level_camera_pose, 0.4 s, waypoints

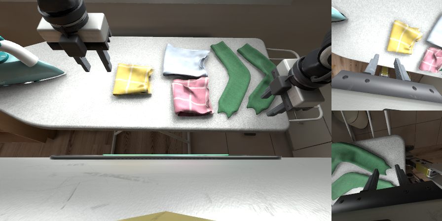R 291 398 198, 0 100 0, 5 0 -100, 45. L -169 312 260, 0 100 0, 100 0 0, 43. Base. Head 0 66. Camera 1324, 0 91 41, 100 0 0
R573599299500600500505500400045 L458578315500600500600500500043 B500500500 E500500

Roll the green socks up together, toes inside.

R572600299500600500501500400045
